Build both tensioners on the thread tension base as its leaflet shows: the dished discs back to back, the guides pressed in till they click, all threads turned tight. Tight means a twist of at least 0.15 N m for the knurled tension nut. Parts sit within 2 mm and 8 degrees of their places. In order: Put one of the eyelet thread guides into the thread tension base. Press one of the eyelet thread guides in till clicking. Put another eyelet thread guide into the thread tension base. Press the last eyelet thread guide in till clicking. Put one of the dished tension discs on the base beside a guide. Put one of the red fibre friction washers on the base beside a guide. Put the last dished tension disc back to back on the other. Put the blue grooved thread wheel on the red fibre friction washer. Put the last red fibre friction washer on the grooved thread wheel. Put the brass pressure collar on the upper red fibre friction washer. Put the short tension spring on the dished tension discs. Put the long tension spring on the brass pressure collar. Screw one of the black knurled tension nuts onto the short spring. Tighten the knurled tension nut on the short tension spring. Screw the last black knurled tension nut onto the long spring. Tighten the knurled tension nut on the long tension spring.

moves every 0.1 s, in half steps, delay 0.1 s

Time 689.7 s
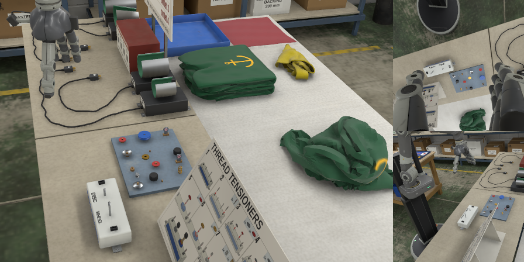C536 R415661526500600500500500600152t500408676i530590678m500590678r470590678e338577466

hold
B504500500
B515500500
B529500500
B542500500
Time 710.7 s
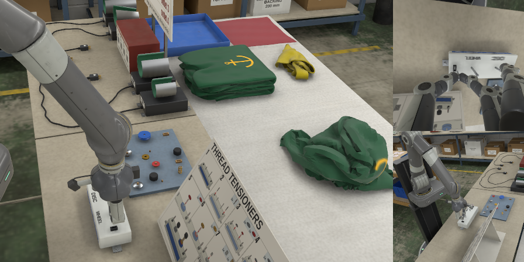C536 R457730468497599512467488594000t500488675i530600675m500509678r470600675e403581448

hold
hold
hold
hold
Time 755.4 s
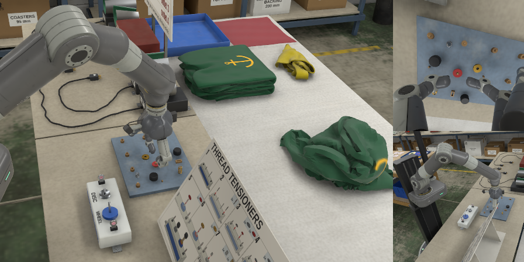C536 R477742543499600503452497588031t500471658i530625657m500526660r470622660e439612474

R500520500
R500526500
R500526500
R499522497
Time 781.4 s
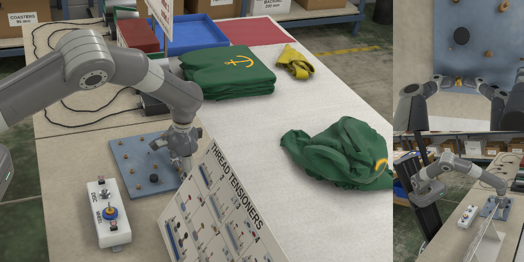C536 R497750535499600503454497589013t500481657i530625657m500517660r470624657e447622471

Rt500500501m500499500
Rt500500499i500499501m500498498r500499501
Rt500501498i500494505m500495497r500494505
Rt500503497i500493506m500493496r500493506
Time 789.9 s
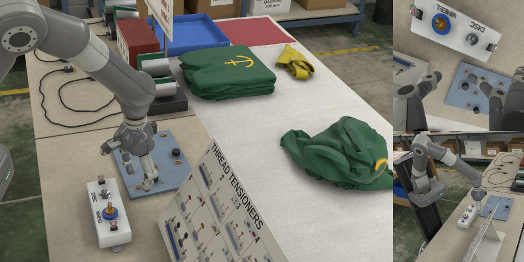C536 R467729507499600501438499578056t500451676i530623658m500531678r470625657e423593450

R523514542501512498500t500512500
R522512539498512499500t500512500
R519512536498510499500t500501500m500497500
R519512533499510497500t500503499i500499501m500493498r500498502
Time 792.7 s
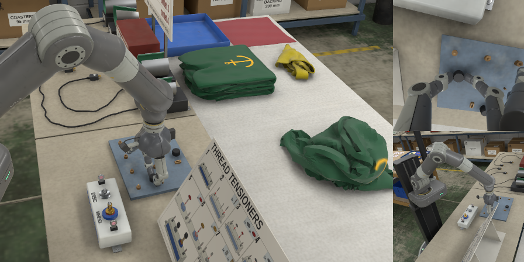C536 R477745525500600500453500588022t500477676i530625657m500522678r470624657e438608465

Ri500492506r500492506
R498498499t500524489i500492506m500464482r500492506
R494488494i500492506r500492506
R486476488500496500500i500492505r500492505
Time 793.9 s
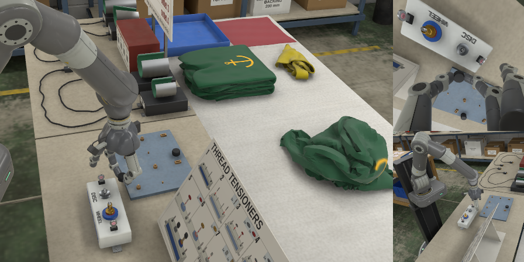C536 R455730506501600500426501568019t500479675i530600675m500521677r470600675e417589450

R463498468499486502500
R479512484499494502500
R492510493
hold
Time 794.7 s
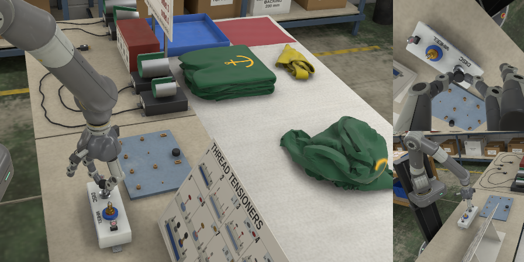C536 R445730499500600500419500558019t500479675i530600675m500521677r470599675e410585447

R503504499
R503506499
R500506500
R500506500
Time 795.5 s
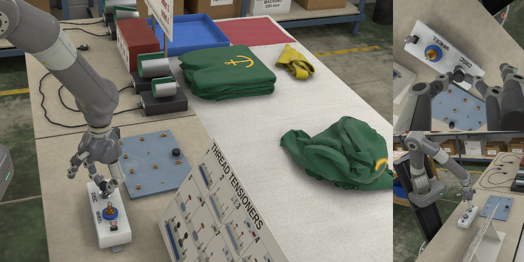C536 R445732499500600500419500558019t500479675i530600675m500521677r470599675e412586447

R499500502500572500500
R497500501500594500500
R499502502500602500500
R499502502500608500500
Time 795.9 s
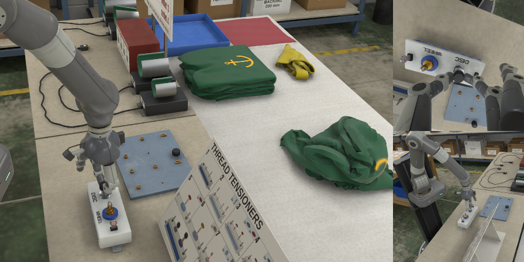C536 R445732499500600500453500588019t500478675i530600675m500520677r470599675e410584450

R499502502500610500500
R499502502498608499500
R499502502498606499500
R501502503500596500500
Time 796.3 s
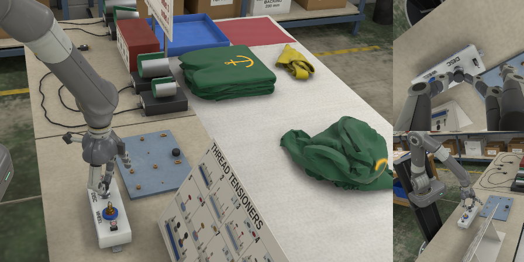C536 R445732498500600500534500594019t500478675i530600675m500520677r470599675e406583456

R501500503500580500500
R501498503500548500500
R501494503
hold
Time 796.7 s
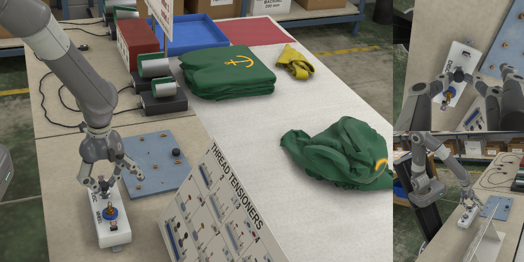C536 R445732498500600500580500560019t500478675i530600675m500520677r470599675e403582460

hold
R501498503t500522491m500468485r500499500
R501500503500506500500t500517494i500499500m500476490
R501500503500532500500t500513496m500481493r500498500
R501500503500560500500t500511497i500499500m500485495r500497501
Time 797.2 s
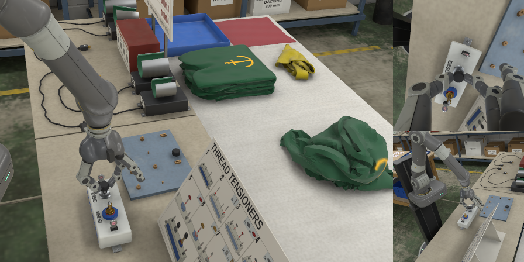C536 R445732498500600500582500558019t500478676i530599675m500520677r470598675e403582460

R501500503500582500500t500509497i500498501m500488496r500496501
R502500501500594500500t500508497i500497501m500490496
R502502501500598500500t500507497m500491497
R502502501500598500500t500507498m500492498
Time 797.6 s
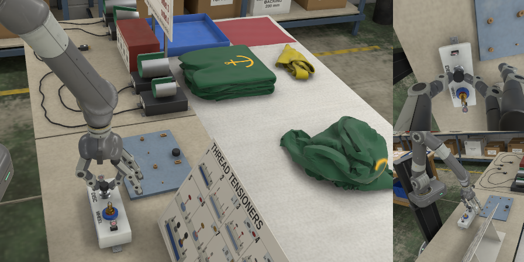C536 R445732498500600500600500503020t500477676i530597676m500521677r470594676e401581463

R502500501500598500500t500506498m500493498r500502500
R502500501500598500500i500502499m500494498r500503499
R502502501498598499500i500503498r500504498
R502502501498600499500i500505498r500504498
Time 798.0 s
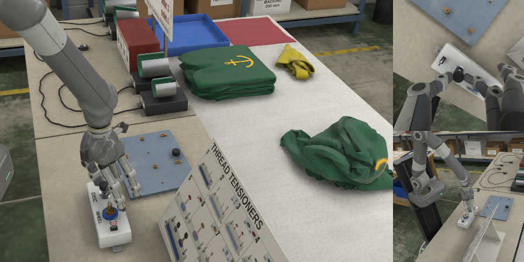C536 R445732498499600500575501434021t500477676i530595676m500521678r470596676e399581467

R502500501501600498500t500505499i500505498r500505498
R502500501501598498500i500504498m500494499r500504498
R501500498500598500500i500503498r500503498
R502502501500598500500r500503499
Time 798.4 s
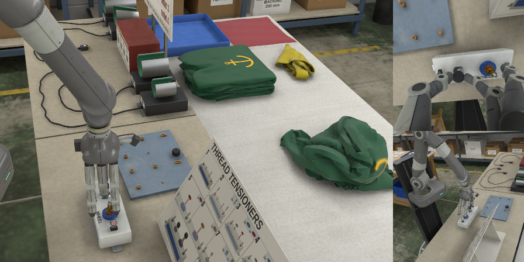C536 R445732499500600500508500400021t500477676i530601673m500521678r470601673e397581471

R502502501500598500500i500502499e495500513
R501502498500598500500m500494498r500502499
R501502498500588500500i500501499
R501502498498572499500t500504499m500495499
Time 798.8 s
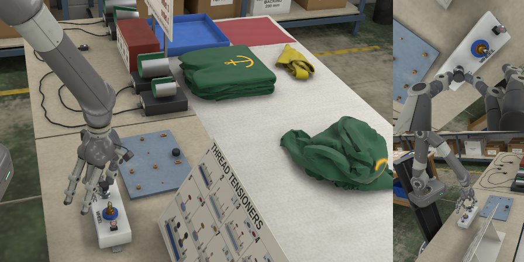C536 R445732499500600501437500422021t500477676i530604672m500522678r470604672e395581474

R501502498498542499500t500501500m500498500
R500502500500508500500t500499500i500500501m500501500
R499502497500466500500t500498500i500500501m500502500r500500501
R499502497500430500500t500496500m500503500
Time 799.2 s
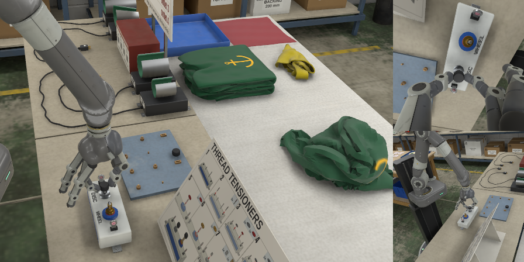C536 R445732499500600500415500447023t500476676i530604671m500523678r470605671e394581476

R500500500500408500500i500499500
R500498500500396500500m500501500
R500500500500392500500i500509494r500508494
R500500500500392500500i500515490r500513490
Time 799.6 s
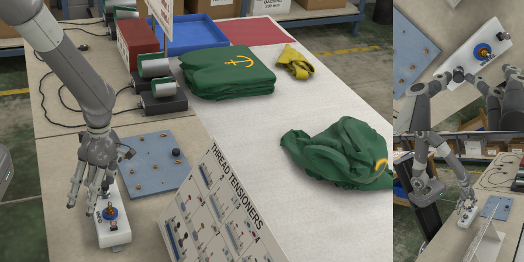C536 R445732499500600500465500406029t500473677i530603672m500525678r470605672e396581473

R500500500499394502500i500514490r500514489
R501500498499394502500i500512491r500512491
R502500501500392500500i500508494r500508494
R500500500502392501500i500505496r500505496
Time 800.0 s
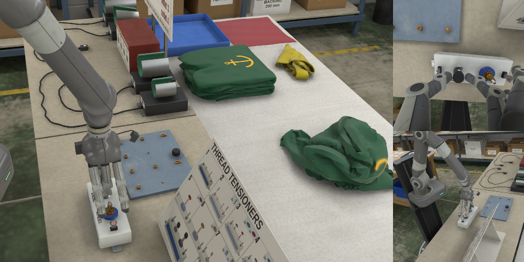C536 R445732498500600499546500411029t500473677i530619661m500525678r470620661e398581469

R500500500502392501500i500502498
R500500500500394500500e515502476
R500500500500394500500
R500500500500392500500
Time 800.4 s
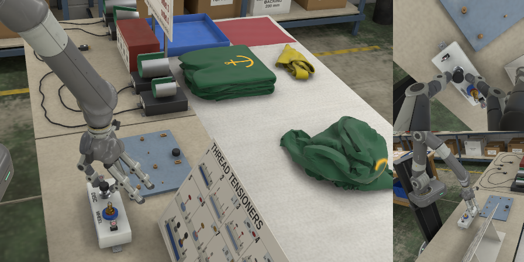C536 R445732499500600500597500476029t500473677i530624657m500525678r470624657e401581465

R500498500500392500500
R500498500500394500500
R500500500499394502500
R500502500499392502500
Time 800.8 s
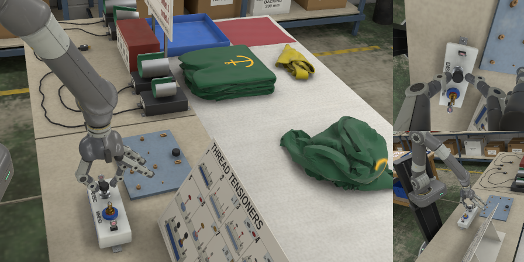C536 R445732499501600500583500556029t500473677i530624657m500525678r470624657e403582460

R500500500500392500500
R498500499500394500500
R498500499500394500500
R500500500500394500500
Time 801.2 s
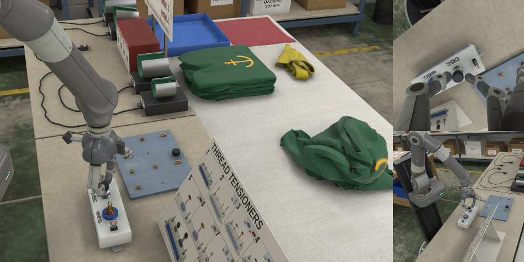C536 R445732499500600500514500599029t500473677i530624657m500525678r470624657e407583455

R500500500500392500500
R500500500500392500500
R501500498500394500500e523514465
R501500498500394500500
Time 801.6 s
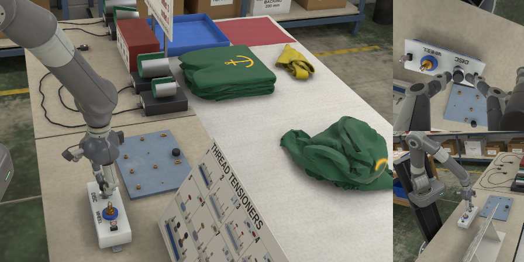C536 R445732499500600500436500577029t500473677i530624657m500525678r470624657e410584450

R500500500500394500500
R498500499500396500500t500505500m500495500
R500500500500404500500t500504499i500499501m500496499
R500500500500420500500t500506498i500495505m500493498r500496503
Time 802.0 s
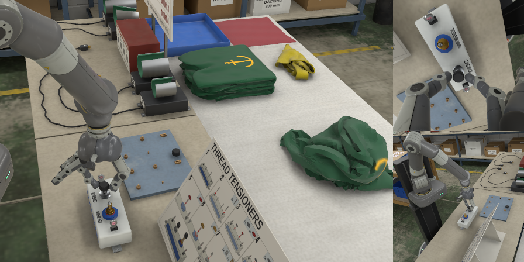C536 R445732499500600500400500505028t500473676i530624657m500524678r470624657e415588442

R500500500500454500500t500502499i500501500m500498499r500500499
Rt500504498i500497503m500494498r500499501
Rt500504499i500496503r500499501
Ri500494505r500497502
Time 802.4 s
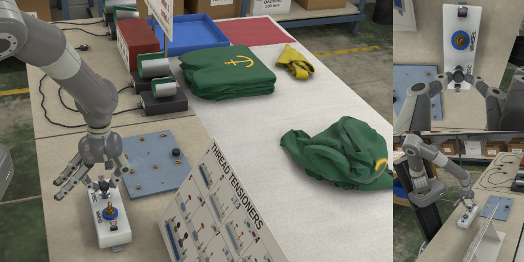C536 R445732499500600500406500466022t500476676i530623659m500522678r470619662e417589438

R500500500500506500500i500495504r500496503
R500500500500534500500i500493505r500497503
R500500500500568500500i500495504r500494504
R500500500500590500500i500496503r500496503
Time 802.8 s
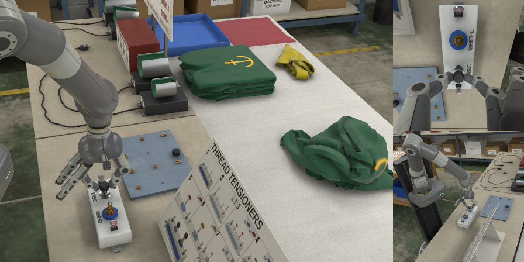C536 R445732499500600500403500478022t500476676i530615665m500522678r470616664e417589439

R500500500500602500500i500497502r500499501
R500500500499606502500i500500499
R500500500499606502500i500499500
R500500500500606500500i500497502
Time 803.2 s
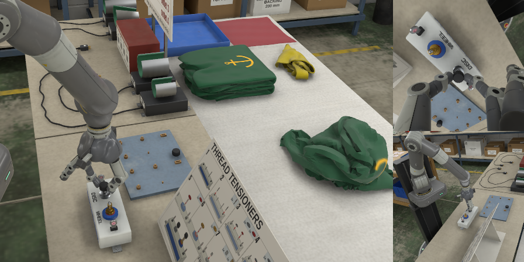C536 R445732499500600500414500551022t500476676i530611668m500522678r470611668e413586446

R500500500500608500500i500494504
R500500500500608500500
R500500500500606500500
R500500500500606500500
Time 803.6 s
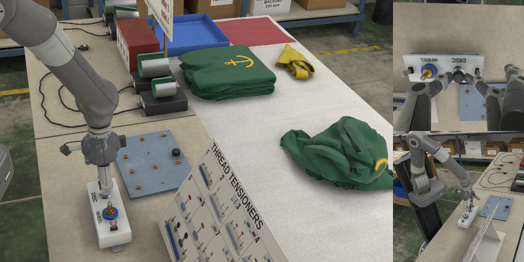C536 R445732499500600500480500598022t500476676i530607671m500521678r470613667e408583453

R500500500500606500500
R502500501500608500500
R501500503500606500500
R500500500500606500500
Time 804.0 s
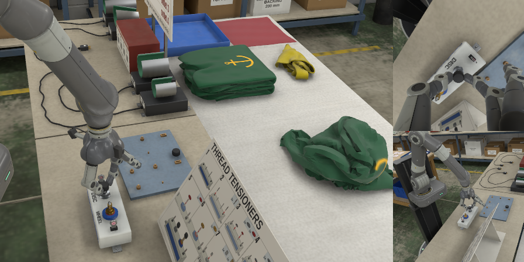C536 R445732499500600500559500581022t500476676i530606671m500521678r470613667e405582458

R500500500500606500500
R500500500500606500500
R500500500500606500500
R500500500500606500500
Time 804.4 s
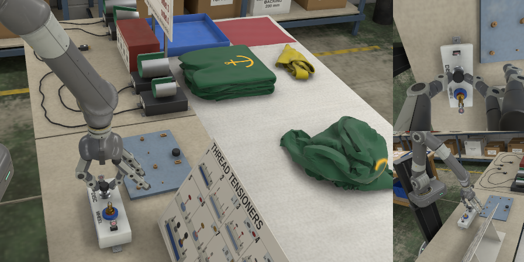C536 R445732499500600500599500511022t500476676i530606671m500521677r470613667e402581463

R502500501500606500500
R500500500498606499500
R500500500498604499500
R500500500500596500500e493500510
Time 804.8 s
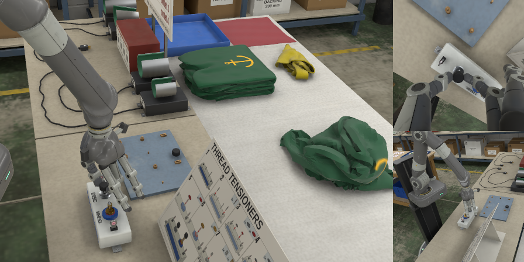C536 R445732498500600500575500434022t500476676i530606671m500521678r470613667e400581468

R502500501500580500500t500503499m500496499
R502500501500546500500t500501500m500499500
R500500500501508498500t500499500m500501500r500501500
R500500500501464498500t500497500m500502500r500501500
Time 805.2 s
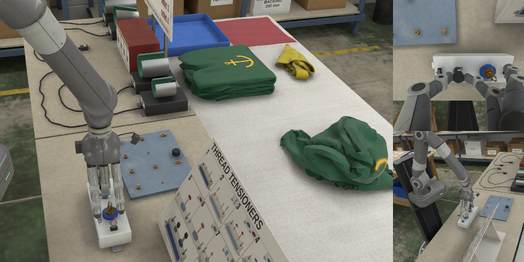C536 R445732499499600500526500404022t500476676i530606671m500522678r470613667e398581470

R501500498500430500500
R501500498499410502500
R500500500500398500500i500501499
R500500500500394500500i500509494m500501500r500505496
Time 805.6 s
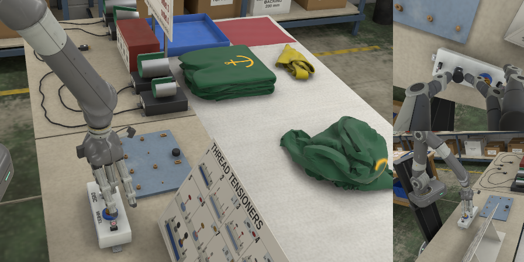C536 R445732499500600500567500425027t500473676i530606671m500524678r470613667e399581468

R500500500500394500500i500514490r500506495
R500500500500394500500i500514490r500509492
R500500500500394500500i500510492r500509492
R500500500500394500500i500506495r500509492
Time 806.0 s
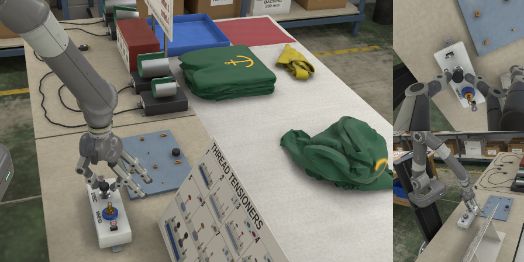C536 R445732499500600500600500499028t500473676i530618663m500524678r470615665e402581464

R500500500500392500500r500507494
R500500500500392500500i500502498r500507494
R500500500500394500500r500503497e520506472
R498500499499394502500r500505496
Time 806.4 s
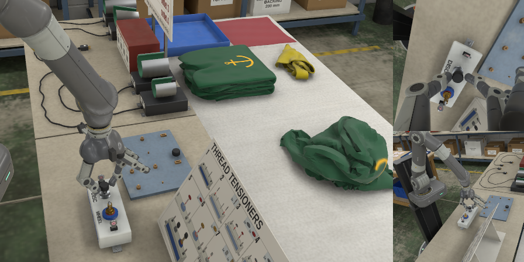C536 R445732499500600500568500573028t500473676i530623658m500524678r470620661e404582459

R500500500500394500500
R500500500500394500500
R498500499500394500500
R501500498500394500500
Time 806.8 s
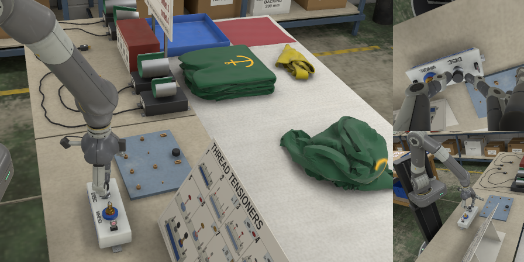C536 R445732499500600500492500600028t500473676i530624657m500524678r470623659e408583453

R500500500500394500500
R500500500500394500500
R500500500500394500500
R500500500500394500500
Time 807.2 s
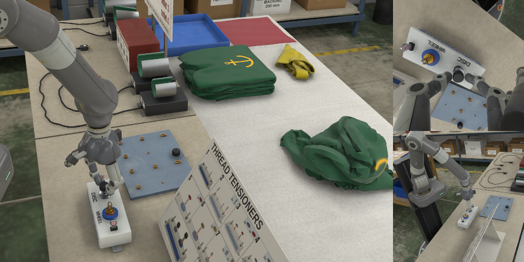C536 R445732499500600500421500561028t500473676i530624657m500524678r470623658e412585447

R500500500500396500500t500505500m500496500
R500500500500406500500t500503499i500499501m500497499r500501499
R501500498500422500500t500504499i500495504m500494499r500497502
R501500498500456500500t500501500i500501500m500499500r500502498
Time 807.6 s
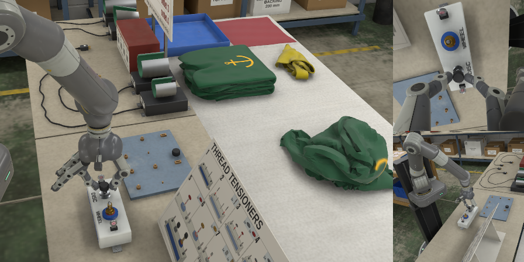C536 R445732499500600500401500486024t500475676i530624657m500523678r470623659e416588440

R500500500500486500500t500503499i500498502m500495499r500501499
Rt500504499i500494505m500494498r500500499
Rr500497502
R500500500500506500500i500492506r500497502
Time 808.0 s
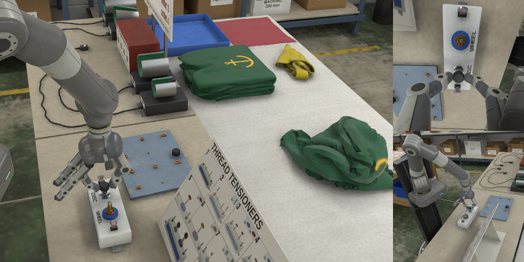C536 R445732499500600500406500466022t500476676i530621660m500522678r470619662e417589439

R500500500500536500500i500492506r500499500
R500500500500568500500i500492505r500502499
R499500502500590500500i500493504
R500500500500602500500i500495503r500504497
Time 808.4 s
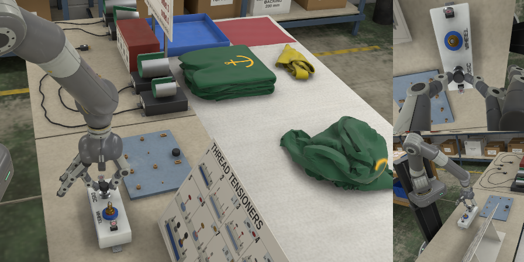C536 R445732499500600500400500493022t500476676i530611668m500522678r470610669e416588441

R500500500500606500500
R499500502500606500500
R500500500500606500500
R500500500500606500500
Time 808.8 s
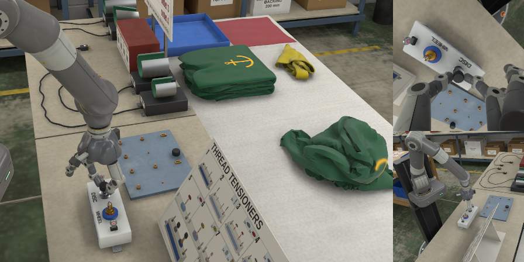C536 R445732499500600500426500568022t500476676i530606670m500521677r470611668e411585448

R500500500500608500500
R502500501500608500500
R502500501500606500500
R502500501500606500500
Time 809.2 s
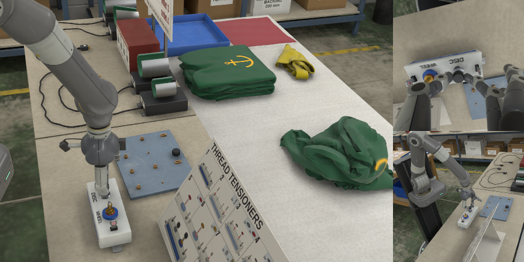C536 R445732499500600500501500600022t500476676i530606670m500521677r470611668e407583455

R502500501500606500500
R502500501500606500500
R500500500500606500500
R500500500500608500500
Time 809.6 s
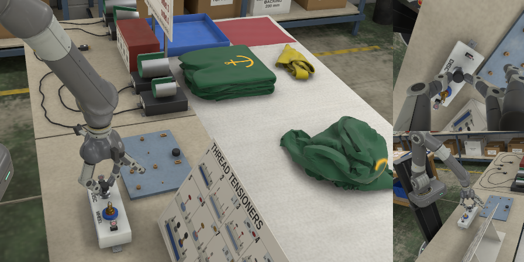C536 R445732499500600500574500567022t500476676i530606671m500521677r470611668e404582460

R500500500500608500500
R500500500500606500500
R500500500500606500500e492498511
R500500500500606500500
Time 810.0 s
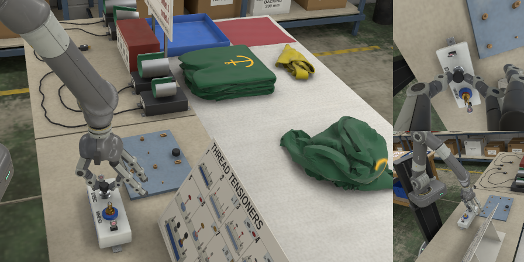C536 R445732499499600500600500490022t500476676i530606671m500521677r470611668e402581465

R500500500500606500500
R500500500498606499500
R500500500498596499500
R500500500501578498500t500503499m500497499r500502498
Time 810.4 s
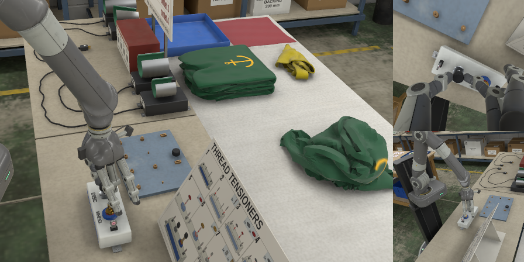C536 R445732498499600500560500420022t500476676i530606671m500521677r470611668e400581468

R500500500501544498500t500501500m500499500r500501499
R500500500500508500500t500499500m500501500r500501500
R500500500500466500500t500497500m500502500
R501500498500432500500
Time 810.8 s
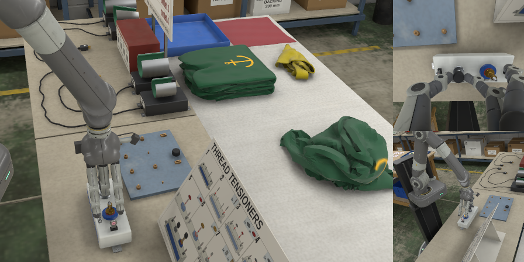C536 R445732499500600500528500404023t500476676i530606671m500522678r470608670e398581470

R501500498500410500500r500501499
R500500500500398500500r500501500
R500500500500394500500i500509494r500507495
R500500500500392500500i500514491m500501500r500510492
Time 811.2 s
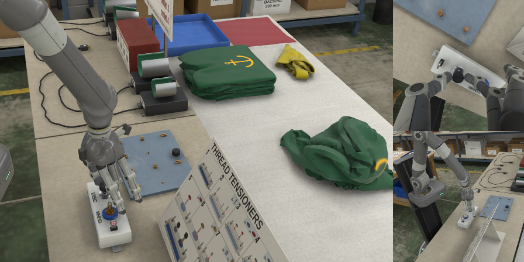C536 R445732499500600500580500440027t500473676i530606671m500524678r470611668e400581467

R500500500500392500500i500514490r500510492
R500500500500394500500i500509493r500508493
R500500500500394500500i500504496
R500500500500394500500i500505496
